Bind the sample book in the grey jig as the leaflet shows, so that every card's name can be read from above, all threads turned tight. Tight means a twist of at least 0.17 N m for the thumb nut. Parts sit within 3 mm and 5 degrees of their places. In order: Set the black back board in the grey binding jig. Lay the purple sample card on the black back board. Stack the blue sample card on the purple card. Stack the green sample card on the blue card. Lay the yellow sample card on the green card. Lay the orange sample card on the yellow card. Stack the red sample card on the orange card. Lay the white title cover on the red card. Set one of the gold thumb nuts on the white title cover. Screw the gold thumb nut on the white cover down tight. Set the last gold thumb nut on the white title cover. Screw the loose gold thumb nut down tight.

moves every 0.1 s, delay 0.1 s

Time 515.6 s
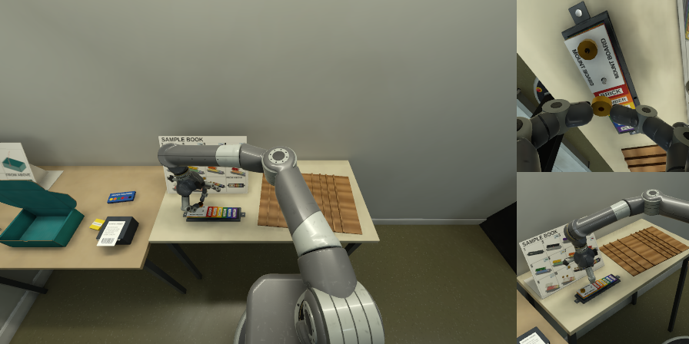C550 R435699371517598487544504590017t500477658i530601673m500518660r470601674e518618354

hold
R500508501
R501517501
R501519501
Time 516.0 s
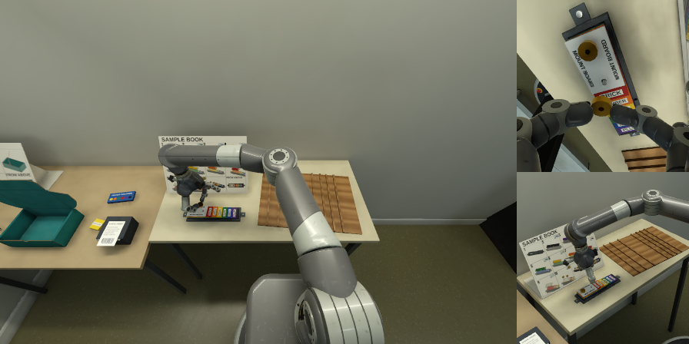C550 R435700372517598487544504590017t500477658i530601673m500518660r470601674e518619354

R500516500e499514500
R500512500501500500500
R500509500
R501506500
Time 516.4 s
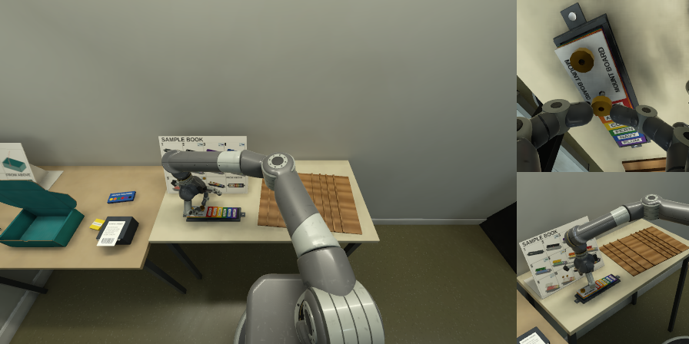C550 R435708372517598487544504590017t500477658i530601673m500518660r470601674e517624354

R501504499
R500503500
R500503500
R500502500
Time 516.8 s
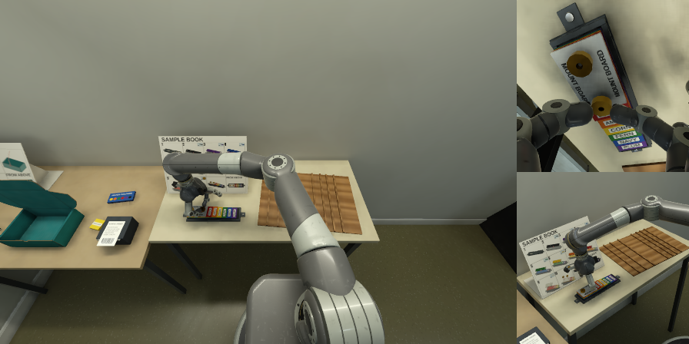C550 R436710372517598488544504590017t500477658i530601673m500518660r470601674e517625354

hold
hold
R501502500501525501500
R501502500502549502500e520491504
R502501501502557502500
